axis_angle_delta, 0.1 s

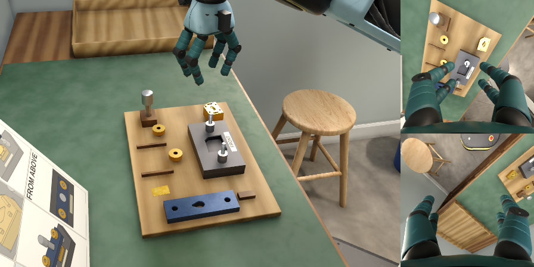R 499 -147 1115, 0 0 -100, 0 100 0, 112, tips 19 -66 131, 19 66 131, -19 66 131, -19 -66 131. L 461 161 969, -1 1 -100, -43 -90 0, 42, tips 19 29 131, 19 -30 131, -19 -30 131, -19 30 131. Camera 179 743 1334, 34 -70 -63, -88 -47 4

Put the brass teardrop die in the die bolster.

right position: 0.0 0.0 0.0; rotation: 0.61 0.24 -0.75 0.1
left position: 0.7 -4.0 -4.7; rotation: -0.06 -0.07 -1.00 7.5; gripper: 4.4; thumb: 0.0 0.1 -0.1; index: 0.0 0.0 -0.1; middle: 0.0 0.0 -0.1; ring: 0.0 0.0 -0.1
